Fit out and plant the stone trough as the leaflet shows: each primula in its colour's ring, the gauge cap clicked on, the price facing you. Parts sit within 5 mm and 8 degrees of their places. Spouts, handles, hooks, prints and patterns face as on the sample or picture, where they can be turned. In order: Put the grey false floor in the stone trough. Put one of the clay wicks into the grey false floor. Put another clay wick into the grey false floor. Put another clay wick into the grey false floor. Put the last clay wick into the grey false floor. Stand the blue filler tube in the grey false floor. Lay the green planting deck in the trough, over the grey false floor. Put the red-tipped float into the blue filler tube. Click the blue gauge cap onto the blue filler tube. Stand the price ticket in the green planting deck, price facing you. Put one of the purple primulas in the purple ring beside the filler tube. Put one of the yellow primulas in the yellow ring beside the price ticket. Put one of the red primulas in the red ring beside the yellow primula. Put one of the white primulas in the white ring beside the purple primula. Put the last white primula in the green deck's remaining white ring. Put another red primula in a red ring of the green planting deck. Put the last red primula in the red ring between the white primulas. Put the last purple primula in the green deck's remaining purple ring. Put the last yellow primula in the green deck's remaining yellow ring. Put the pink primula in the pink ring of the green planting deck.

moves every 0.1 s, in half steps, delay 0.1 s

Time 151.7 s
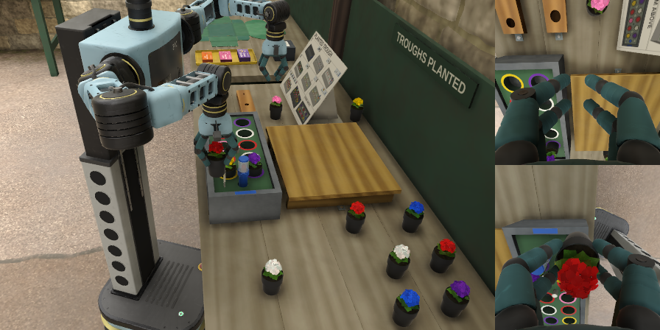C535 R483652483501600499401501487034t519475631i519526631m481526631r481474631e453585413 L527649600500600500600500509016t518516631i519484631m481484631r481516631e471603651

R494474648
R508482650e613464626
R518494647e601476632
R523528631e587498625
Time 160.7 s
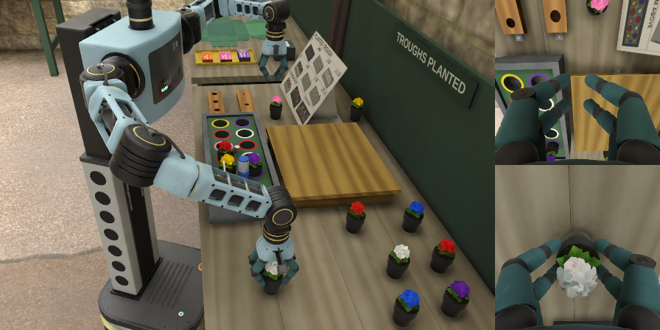C535 R520698418500600500401500487038t519473631i519528632m481528631r481473631e453607411 L527649600500600500600500509016t518516631i519484631m481484631r481516631e470603651

R498464504t499505499i500491498m500491498r500508498
R497438522t499508498i500487497m500488497r500511497
R494418544t500506499i500490498m500490498r500509498
R493406568r500509498
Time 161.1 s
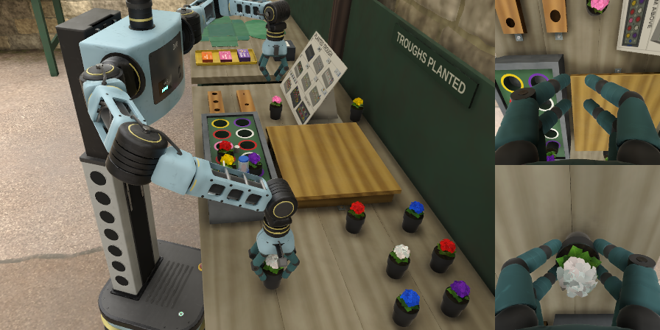C535 R520691421500600500401500487036t519474631i519527631m481527631r481474631e451603410 L527649600500600500600500509016t518516631i519484631m481484631r481516631e470603651

R495402586t500507498i500489497m500489497r500511497
R498406602t500508498i500488497m500487497r500512497
R502414612i500487497r500513497
R503426620e539460526
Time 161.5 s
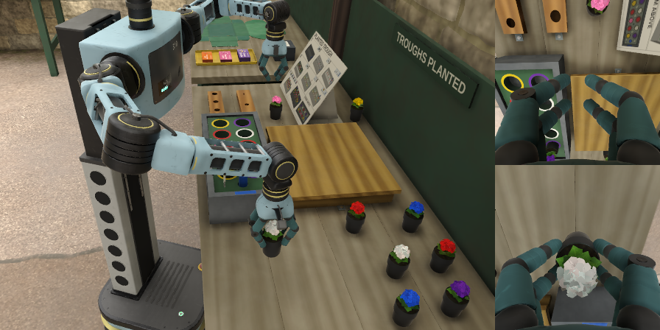C535 R520676436501600500401501487036t519474631i519526631m481526631r481474631e451598410 L527649600500600500600500509016t518516631i519484631m481484631r481516631e470603651

R507436626e551464534
R507446632
R507452634
R503458636
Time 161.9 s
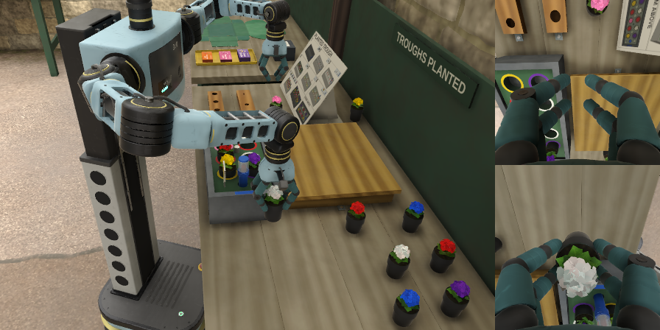C535 R521667454500600500401500487035t519474631i519526631m481526631r481474631e457593414 L527649600500600500600500509016t518516631i519484631m481484631r481516631e470603651

R497458636
R491460636
R485460636
R479460633e553472568
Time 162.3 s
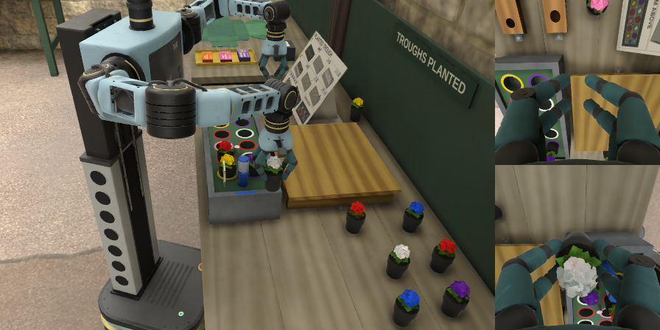C535 R521660479500600499401500487035t519474631i519526631m481526631r481474631e469589425 L527649600500600500600500509016t518516631i519484631m481484631r481516631e470603651

R473460633
R467460631
R461462631
R455470628
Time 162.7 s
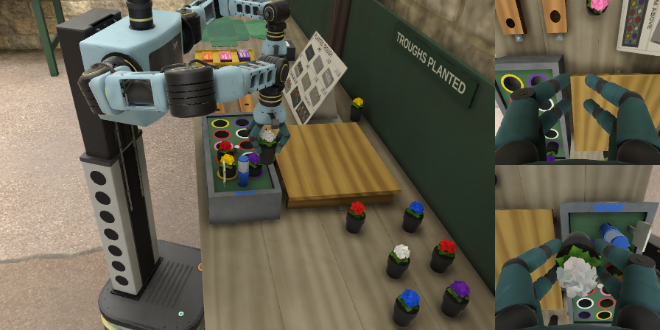C535 R517653500500600499401500487035t519474631i519526631m481526631r481474631e477584437 L527649601500600500600500509016t518516631i519484631m481484631r481516631e470603651

R453484628
R455518618
R460552603
R469584575
